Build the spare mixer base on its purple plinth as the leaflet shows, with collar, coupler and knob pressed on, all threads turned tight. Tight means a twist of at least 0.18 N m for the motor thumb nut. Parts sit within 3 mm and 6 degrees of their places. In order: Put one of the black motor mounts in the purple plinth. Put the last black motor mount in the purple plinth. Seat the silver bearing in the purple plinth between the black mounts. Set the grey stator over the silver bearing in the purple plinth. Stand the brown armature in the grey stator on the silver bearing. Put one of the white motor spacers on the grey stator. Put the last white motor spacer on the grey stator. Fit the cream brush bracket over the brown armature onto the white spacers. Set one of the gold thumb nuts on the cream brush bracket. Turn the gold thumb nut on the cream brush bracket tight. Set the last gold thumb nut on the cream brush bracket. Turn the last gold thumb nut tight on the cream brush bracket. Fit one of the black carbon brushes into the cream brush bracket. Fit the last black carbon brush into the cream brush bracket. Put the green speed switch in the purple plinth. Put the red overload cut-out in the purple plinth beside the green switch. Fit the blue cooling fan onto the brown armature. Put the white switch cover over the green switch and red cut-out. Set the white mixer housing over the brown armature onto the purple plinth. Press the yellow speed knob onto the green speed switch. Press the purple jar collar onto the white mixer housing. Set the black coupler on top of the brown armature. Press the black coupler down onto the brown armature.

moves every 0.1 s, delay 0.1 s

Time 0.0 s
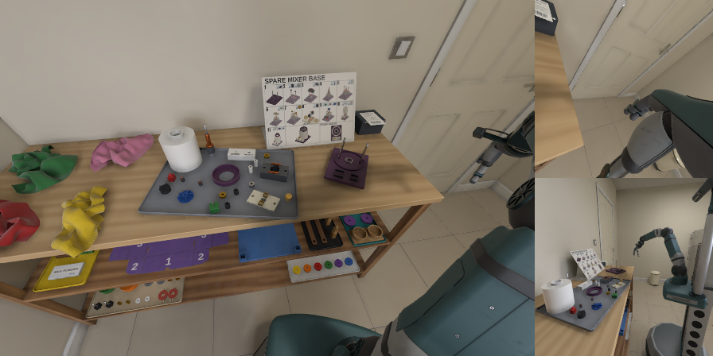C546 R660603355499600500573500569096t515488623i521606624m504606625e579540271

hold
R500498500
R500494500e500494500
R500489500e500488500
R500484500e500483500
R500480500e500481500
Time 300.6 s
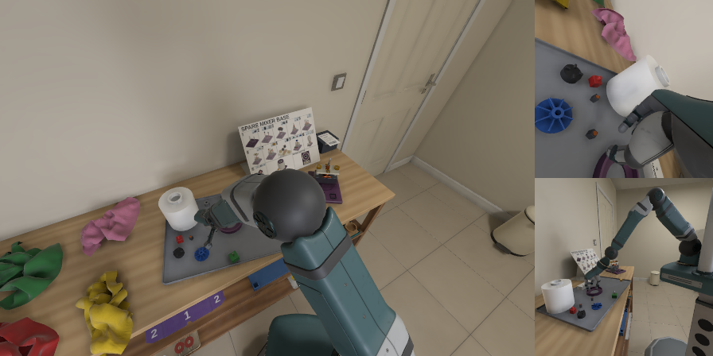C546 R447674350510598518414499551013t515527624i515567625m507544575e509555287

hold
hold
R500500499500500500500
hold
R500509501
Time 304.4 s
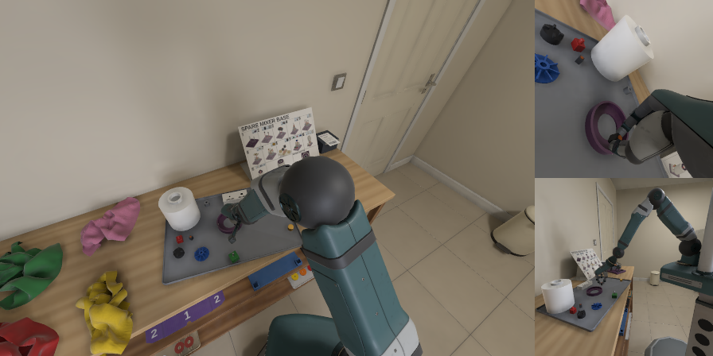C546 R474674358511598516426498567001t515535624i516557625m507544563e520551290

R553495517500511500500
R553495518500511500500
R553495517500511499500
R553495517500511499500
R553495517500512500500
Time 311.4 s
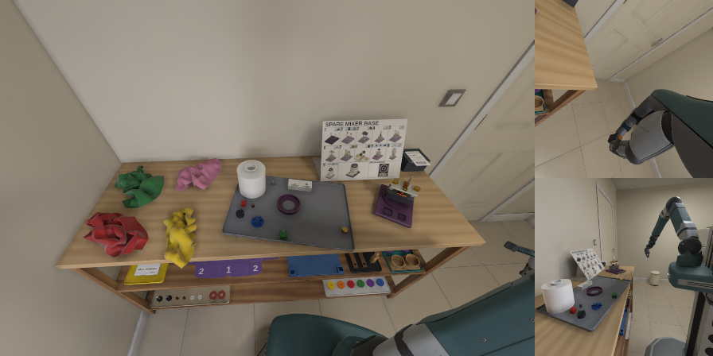C546 R689651299513598485581498558001t515535624i516557625m507545563e596546260

R500500501 B500500573
B500500576
B500500578
B500500580
B500500582
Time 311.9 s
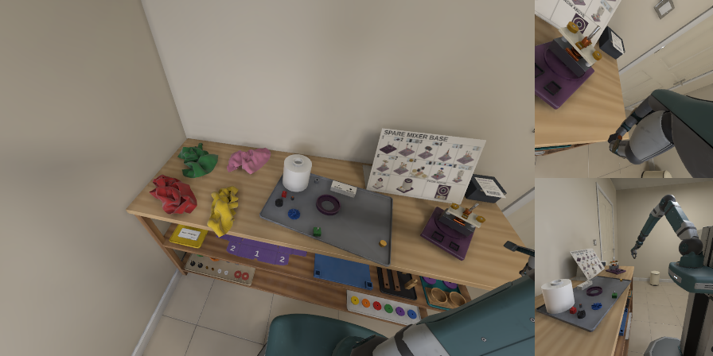C546 R690651299513598485581498558001t515535624i516557625m507545563e597546260

B500500584
B500500585
R499499501 B500500585
B500500586
B500500587
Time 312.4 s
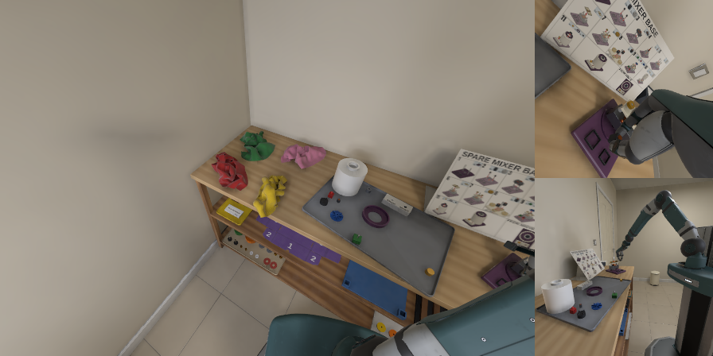C546 R689651299513598485581498558001t515535624i516557625m507545563e597546260

B500500588
B500500586
R500500500 B500500586
B500500586
B500500585
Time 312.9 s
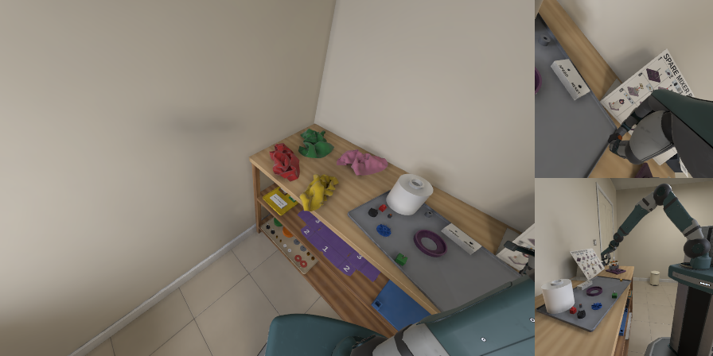C546 R689651299513598485581498558001t515535624i516557625m507545563e596546262

B500500583
B500500582
B500500580
B500500578
B500500575
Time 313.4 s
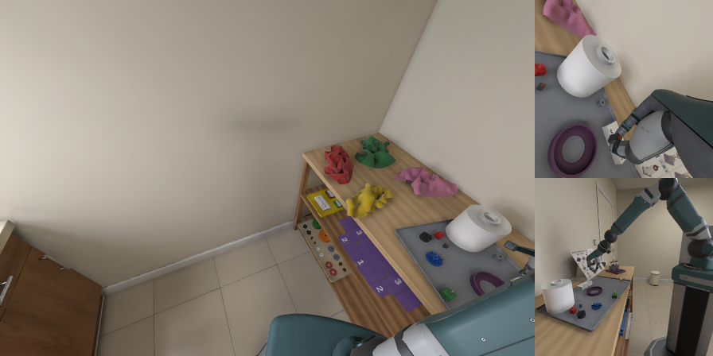C546 R689651299513598485581498558001t515535624i516557625m507545563e597546260

R500500500 B500500573
B500500571
B500500567
B500500564
B500500560
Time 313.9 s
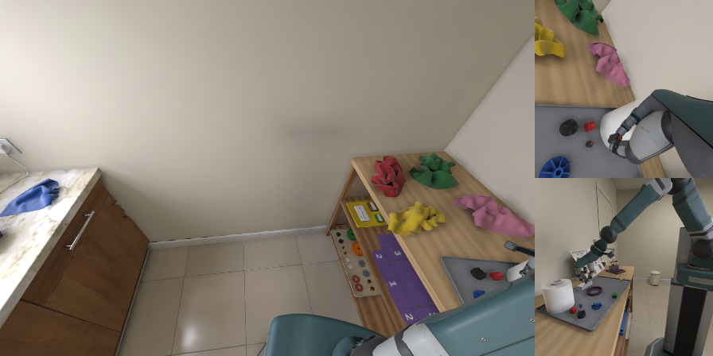C546 R689651299513598485581498558001t515535624i516557625m507545563e596546260

R500500500 B500500557
B500500553
B500500549
B500500545
R500500500 B500500541
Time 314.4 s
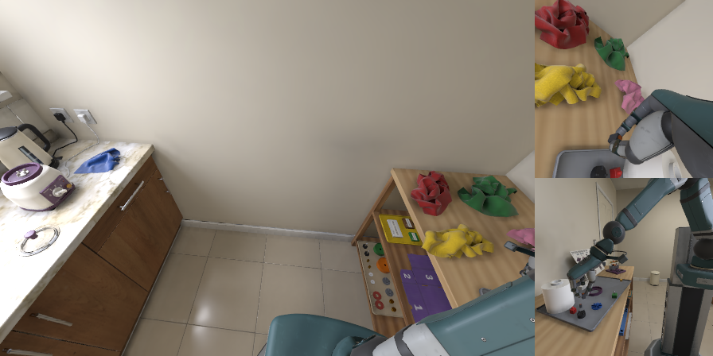C546 R690651299513598485581498558001t515535624i516557625m507545563e596546262

B500500537
B500500532
R500500500 B500500527
B500500523
B500500518
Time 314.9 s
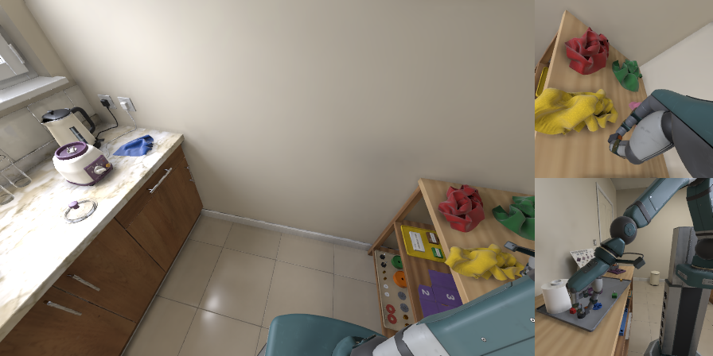C546 R690651299513598485581498558001t515535624i516557625m507545563e596546262

R500500499 B500500513
B500500508
hold
hold
hold
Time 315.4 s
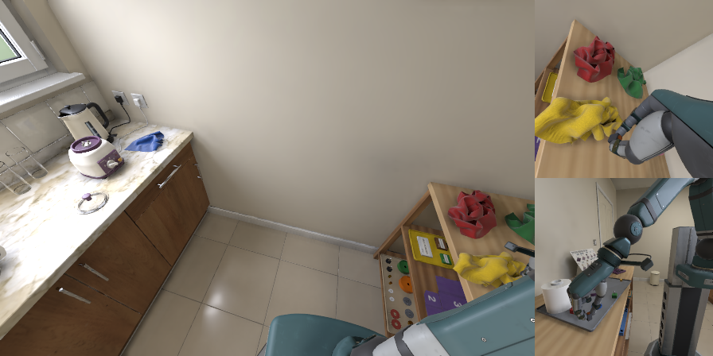C546 R690651299513598485581498558001t515535624i516557625m507545563e596546261

B499500500
B496500500
B492500500
B487500500
B482500500
B477500501
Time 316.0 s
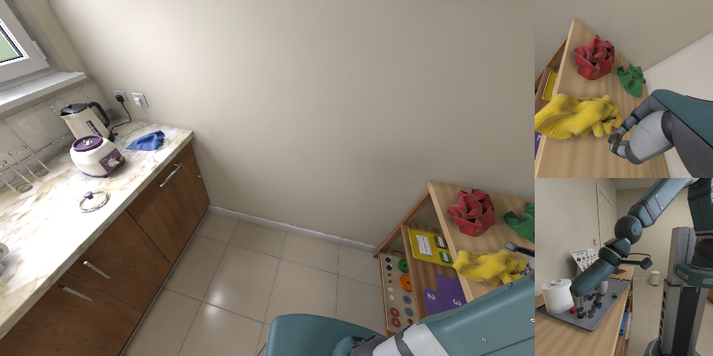C546 R690651299513598485581498558001t515535624i516557625m507545563e596546261

B472500501
B468500501
B464500501
B461500501
B456500501
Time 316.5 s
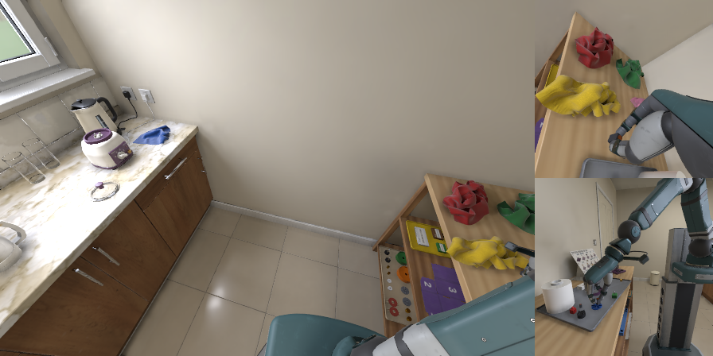C546 R690651299513598485581498558001t515535624i516557625m507545563e595546259

B452500500
B448500500
B446500501
B443500501
Rt502510497i501491497 B439500501
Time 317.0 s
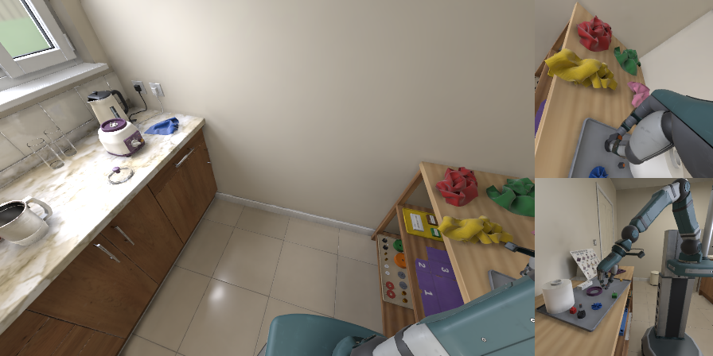C546 R690651299513598485581498558001t515535624i516557625m507545563e596546261

B436500501
B434500502
B432500501
B431500501
B429500501
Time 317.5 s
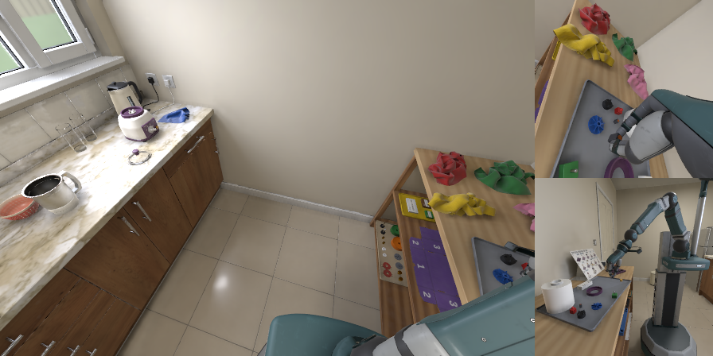C546 R690651299513598485581498558001t516535624i516557625m507545563e596546261

B427500502
B426500502
B426500501
B425500501
B425500501
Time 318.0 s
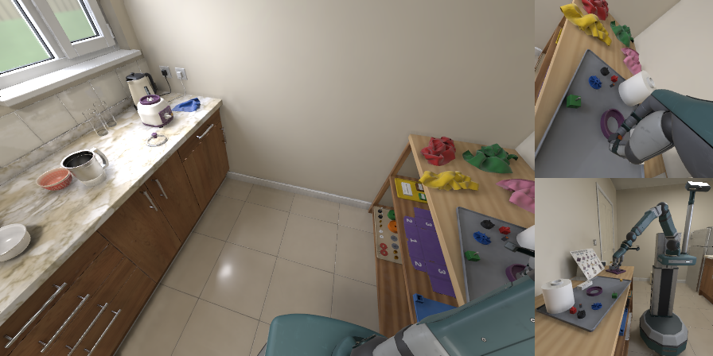C546 R690651299513598485581498558001t516535624i516557625m507545563e596546262

B425500502
B426500502
B427500502
B428500501
B429500501
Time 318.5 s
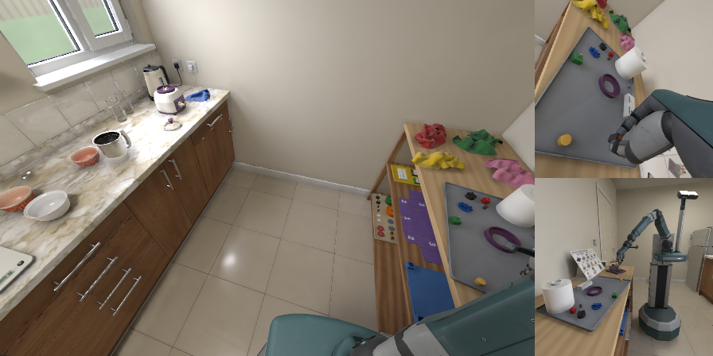C546 R690651299513598485581498558001t516535624i516557625m507545563e596546262

B431500501
B432500501
B434500501
B437500501
B440500501
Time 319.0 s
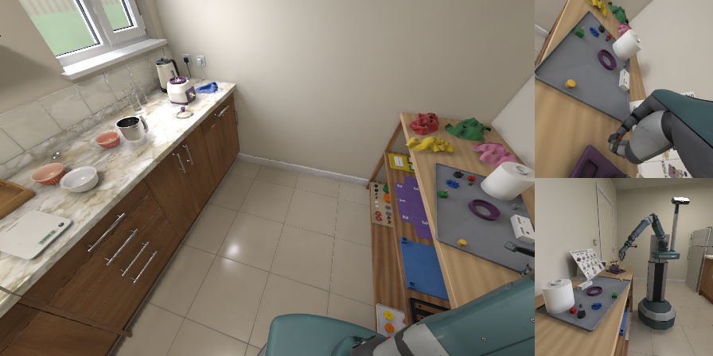C546 R690651299513598485581498558001t516535624i516557625m507545563e596546261

B443500501
B446500501
B450500501
B454500501
B457500501
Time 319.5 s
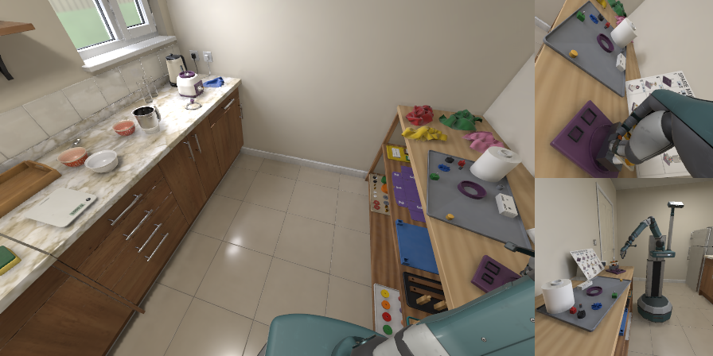C546 R690651299513598485581498558001t516535624i516557625m507545563e596546262

B461500501
B465500501
B470500500
B474500500
B478500500
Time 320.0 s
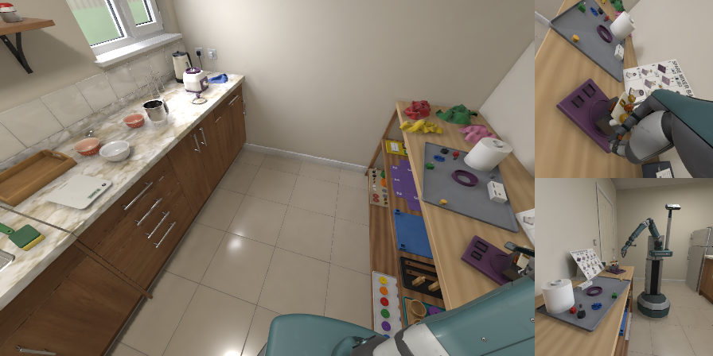C546 R690651299513598485581498558001t516535624i516557625m507545563e596546262

B483500501
Rt501509498i502490497 B488500500
B492500500
hold
hold
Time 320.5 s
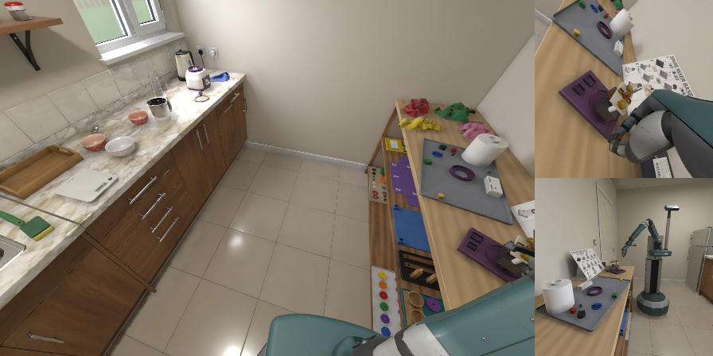C546 R690651299513598485581498558001t516535624i516557625m507545563e596546261

hold
hold
hold
R508493504
R518486510
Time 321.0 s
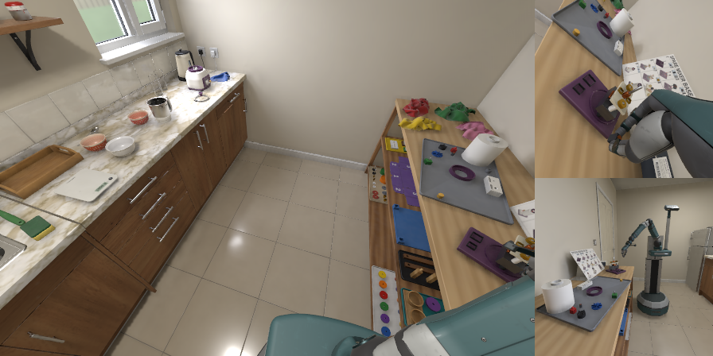C546 R690651299513598485581498558001t516535624i517557625m507545563e596546262

R529485516500499500500
R537487521500498500500
R541488524
R542490524500499499500
R541494523500498499500
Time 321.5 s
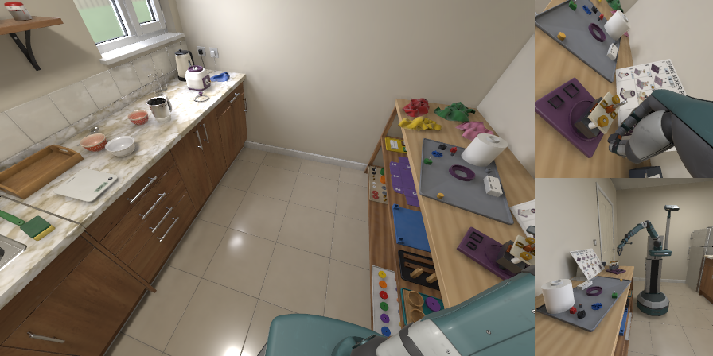C546 R706644308513598485580499559001t516535624i517557625m507545563e604553266

R540500522
R532513517500499499500
R521525512
R510526506
R503522502
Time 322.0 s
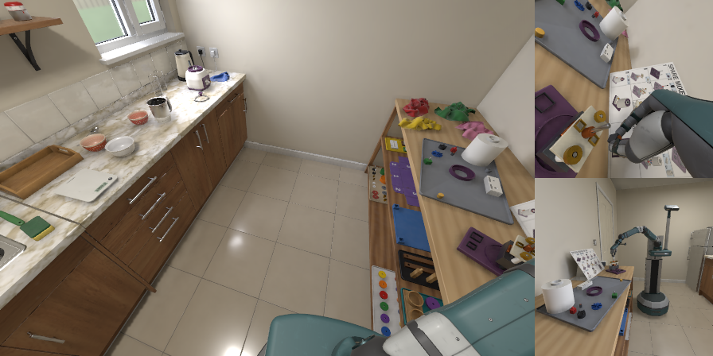C546 R723646317513598484579499561001t516535624i517557625m507545563e618572272

R501512500
R500504500
hold
hold
hold
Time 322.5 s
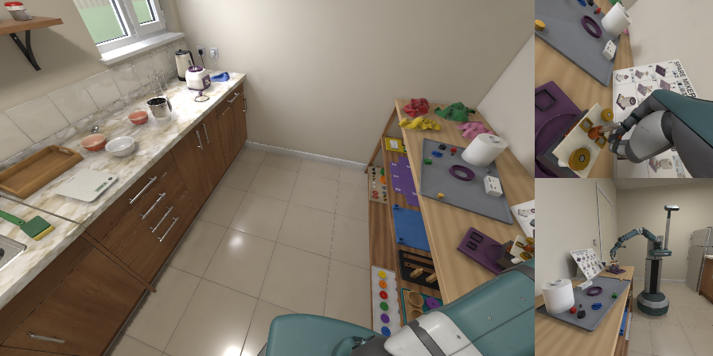C546 R725654318514598485579498561001t516535624i517557625m507545563e620575273

hold
R501504500
R501508501501501500500
R501509501
R501507501501501500500
R500504500501501500500
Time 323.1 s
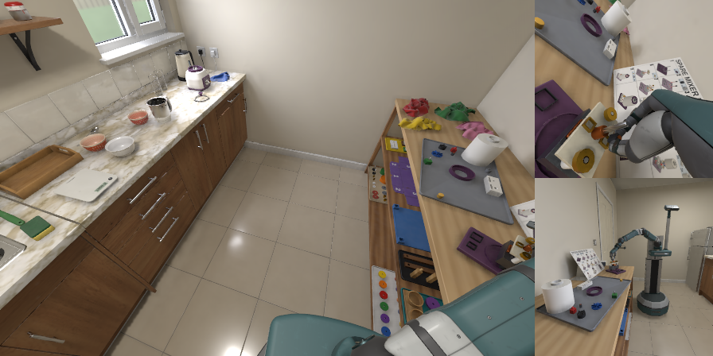C546 R725657318514598485580498560001t516535624i517557625m507545563e620576273

hold
R500500500
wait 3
R500501500
hold
R500502500499499500500
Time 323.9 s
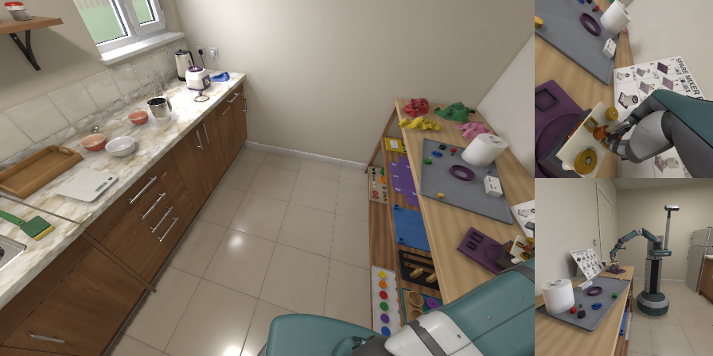C546 R726658318514598486580497560001t516535624i517557625m507545563e621577273

R500503500
R500505500500500500500
R500505500
R500506500
R500506500
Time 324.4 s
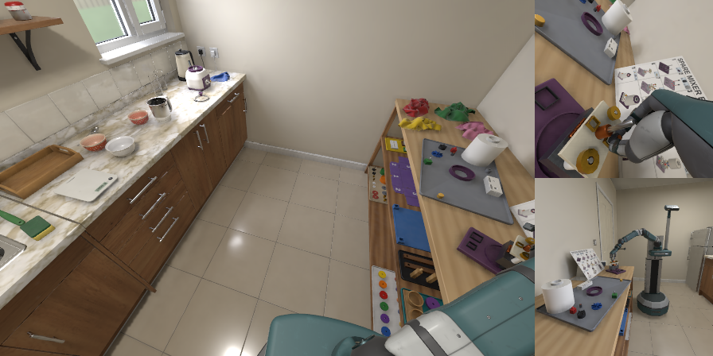C546 R726659319514598486580497560001t516535624i517557625m507545563e621578274

R500499500
Rt501510497i501491497
hold
hold
hold
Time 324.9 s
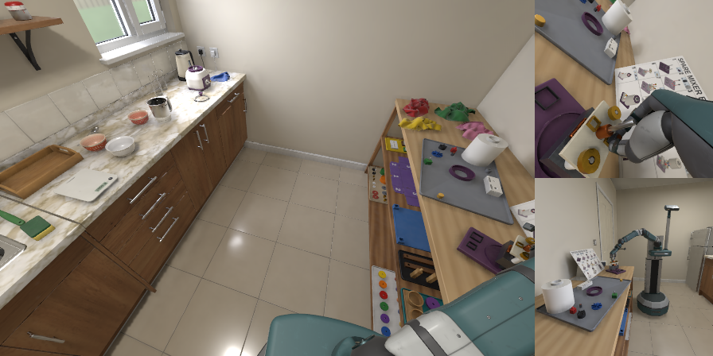C546 R726659319514598486580498560001t516535624i516557625m507545563e621578274

hold
R500500501
R501501502
hold
R501501501
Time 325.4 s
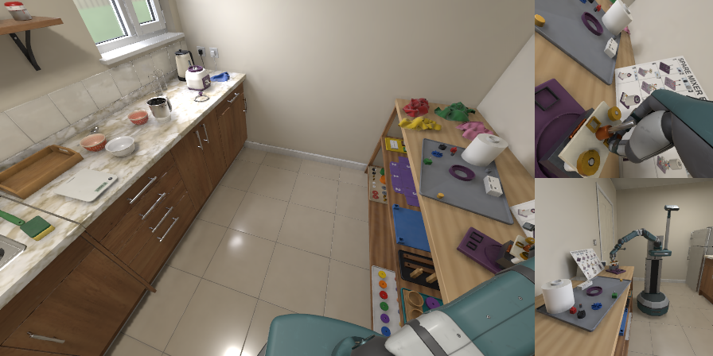C546 R726659319514598486580498560001t516535624i516557625m507545563e621578274

hold
hold
R501502499
R501502498
R500502498
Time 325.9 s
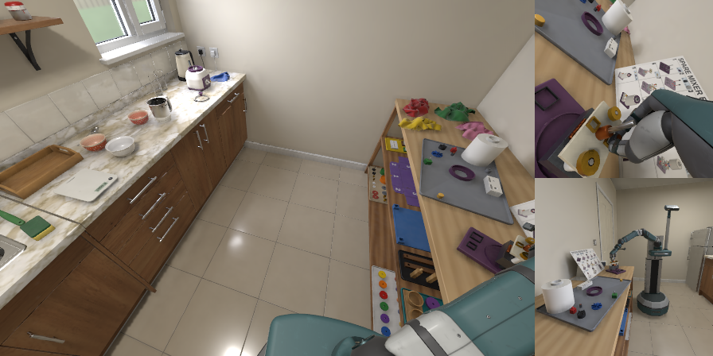C546 R726659319514598486580498560001t516534625i516557625m507545563e621578274

hold
hold
hold
hold
R501502500
hold
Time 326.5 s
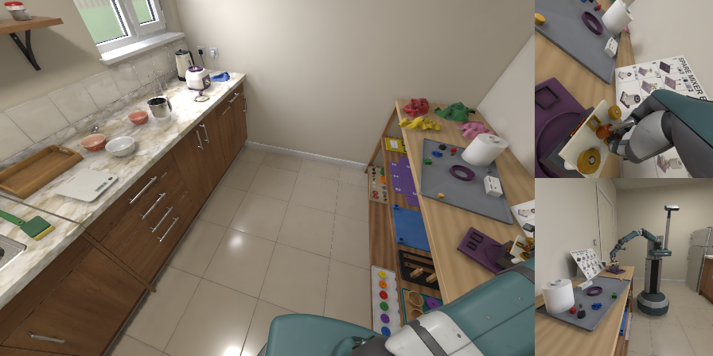C546 R726660318514598486580498560001t516535625i516557625m507545563e621578274

R500502500
hold
hold
hold
Rt501508497i501494498
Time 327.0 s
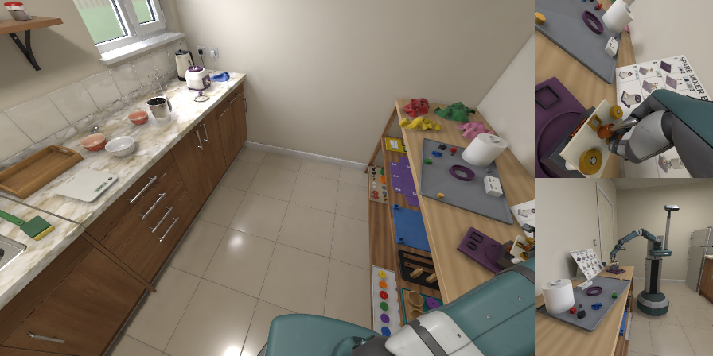C546 R726661319514598486580498560001t516535625i516557625m507545563e621579274

Rt500503499i500498499
Rt500499500i500501500
Rt500497500i500503500
Rt500496500i500503500
hold
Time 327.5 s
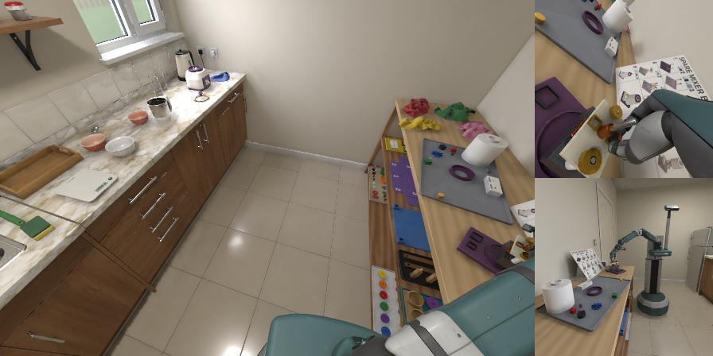C546 R726661318514598486580498560004t516533624i516559625m507545563e621579274

Rt500499500i499502500m500500502
Ri499502500m500499506
Rt499500500m500499504
Rm499499507
hold
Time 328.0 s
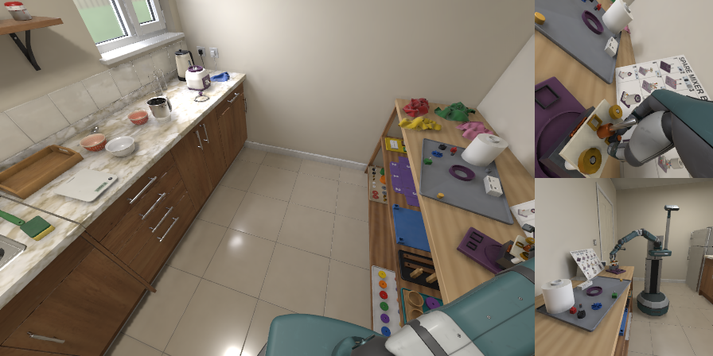C546 R726661318514598486580498560008t516530624i515562625m507544567e621579274

Rm499500505
Rm500500502
R500498499m500500502
R499488498
R498476497
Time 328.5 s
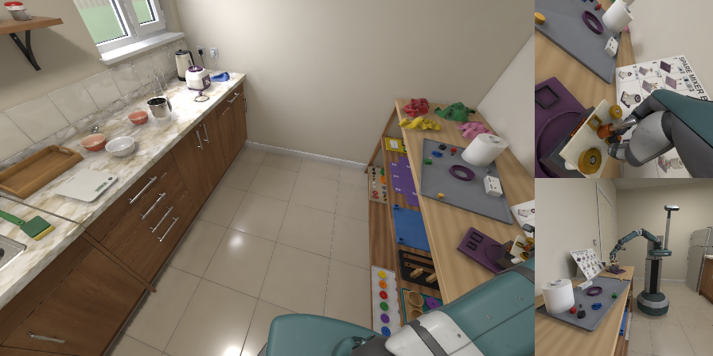C546 R726661318514598486580498560008t515530624i515563625m506543573e621578274

R497465495500501500500
R497458494
R497457494
R497459495
R497465495
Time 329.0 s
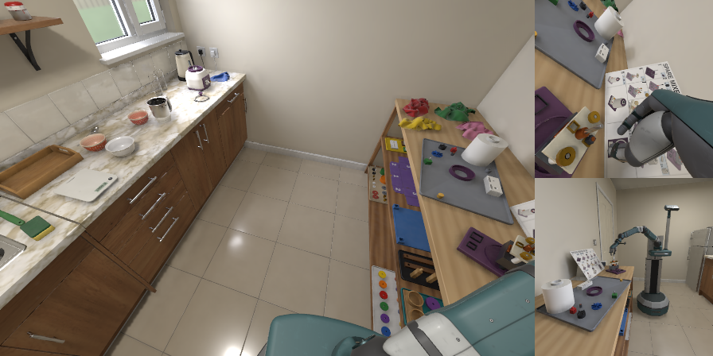C546 R725642316514598486580497559008t515530624i515563625m506543574e617569271

R498473496
R499485498
hold
hold
R500500500
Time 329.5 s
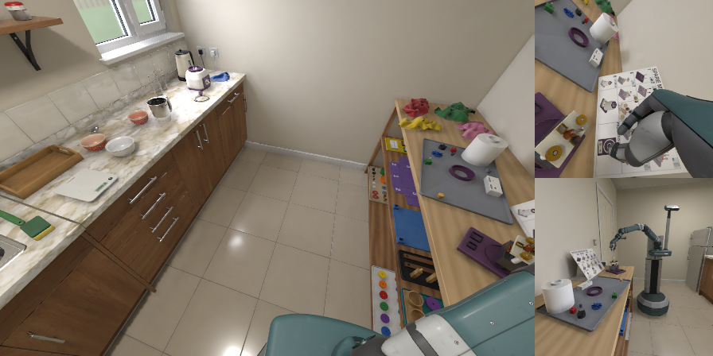C546 R724630314514598485581498559008t515530624i515563625m506543574e614565269

hold
B503500500
B508500499
B515500499
B521500498
B527500498
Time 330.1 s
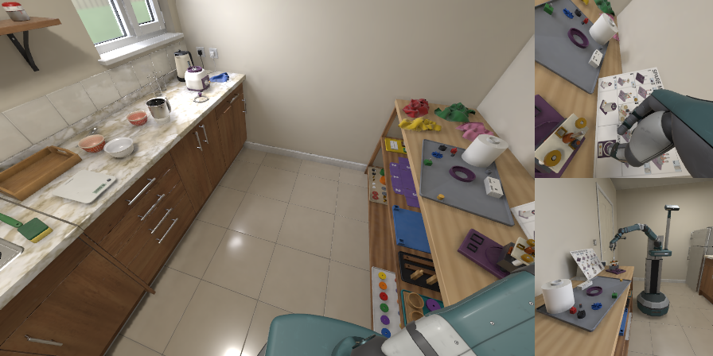C546 R724630314514598485581498559008t515530624i515563625m506543574e614565270

B532500497
B538500497
B543500497
B548500496
B552500496
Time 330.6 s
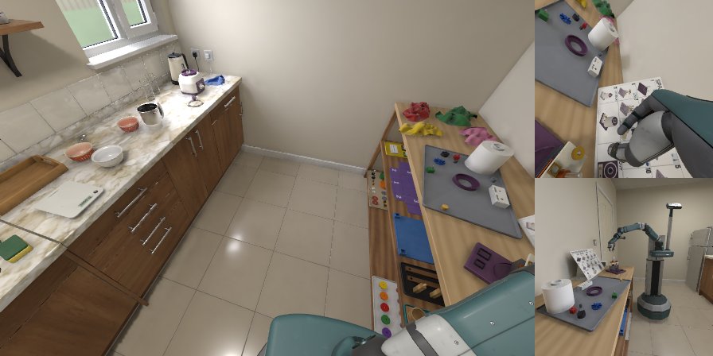C546 R724630314514598485581498559008t515530624i515563625m506543574e614565270

B557500496
B561500495
B564500495
B566500495
B568499495
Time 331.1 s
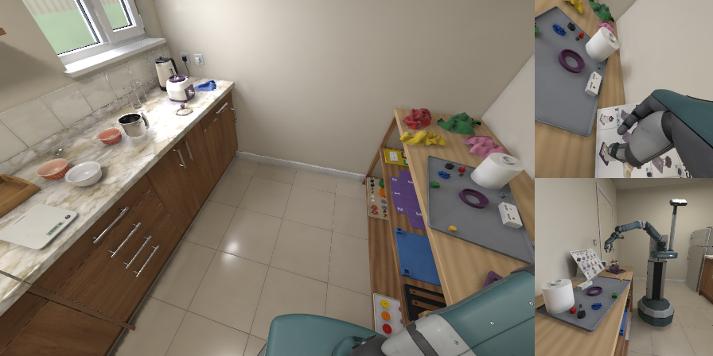C546 R724630314514598485581498559008t515530624i515563625m506543574e614565269

B571499494
B572500496
B573500496
B574499494
B573499494
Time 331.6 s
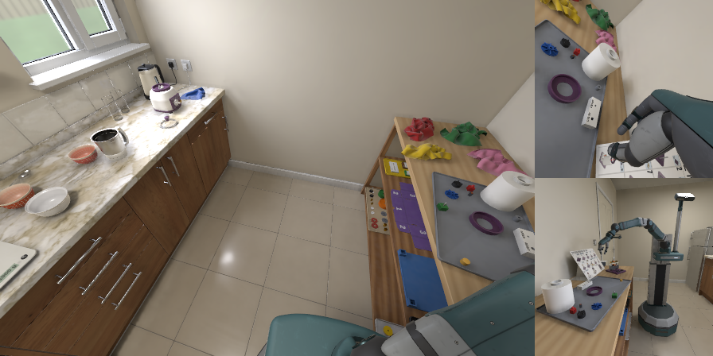C546 R724630314514598485580498559008t515530624i515563625m506543574e614565270

B573500497
B572500497
B570500495
B567499494
B565499494
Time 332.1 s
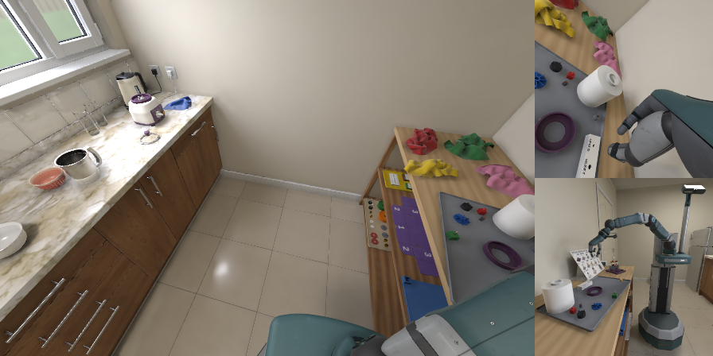C546 R724630314514598485581498559008t515530624i515563625m506543574e614565269

B562500496
B558500498
B554500496
B550500496
B545500497
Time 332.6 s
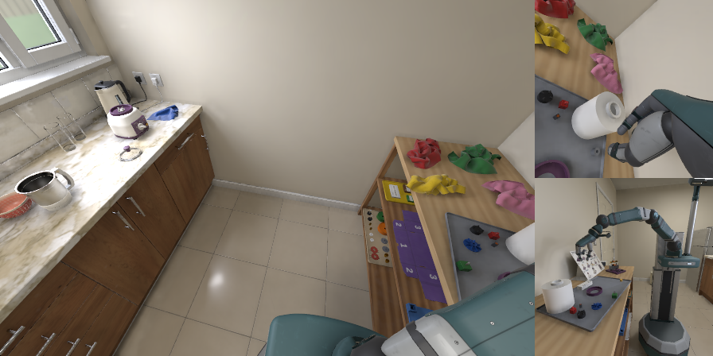C546 R724630314514598485581498559008t515530624i515563625m506543574e614565269

B540500497
B535500497
B530500497
B524500498
B518500499
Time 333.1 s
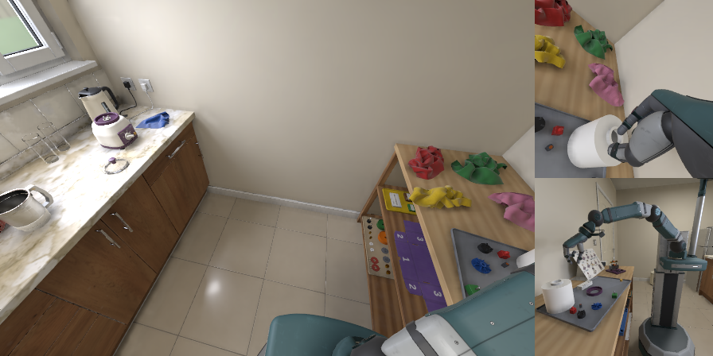C546 R724630314514598485581498559008t515530624i515563625m506543574e614565271

B512500499
hold
hold
hold
hold
